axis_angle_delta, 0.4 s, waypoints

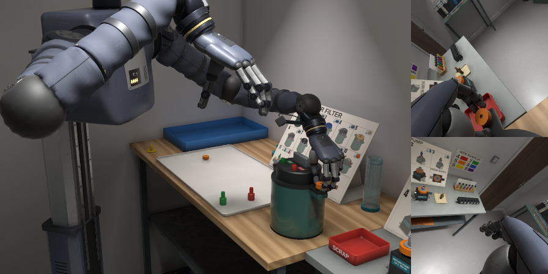R 448 -278 1361, 0 0 -100, 100 0 0, 96, tips 15 -12 123, 21 106 124, 4 106 125, -13 107 122, -28 104 102. L 584 171 1036, 0 1 -100, -65 76 1, 32, tips 14 -24 124, 24 -71 126, 6 -71 126, -10 -40 66, -22 -40 59. Base. Camera 667 -1116 1578, -30 91 -31, 95 31 -1

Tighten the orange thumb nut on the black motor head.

right position: -0.1 0.0 0.0
left rotation: 0.00 -0.01 1.00 45.7; gripper: 3.3; thumb: 0.0 0.0 0.0; index: 0.0 0.0 0.0; middle: 0.0 -0.1 0.0; ring: 0.0 0.0 0.0; little: 0.0 0.0 0.0
base: 0.0 0.0 0.0
